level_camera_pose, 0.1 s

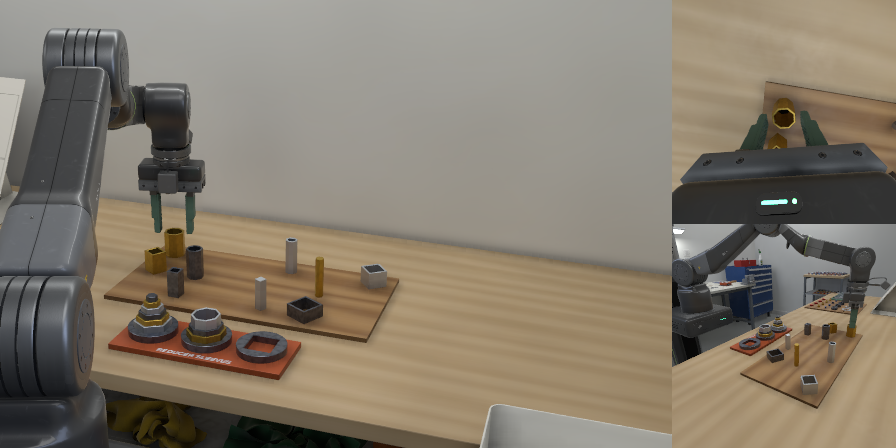R -276 611 1506, 0 100 0, 100 0 -3, 47. Base. Camera 1476, 1 37 93, 100 -3 0
R431653627500600500600500497047 B500500500

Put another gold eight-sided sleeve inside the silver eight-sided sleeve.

R431655627500600500600500497026
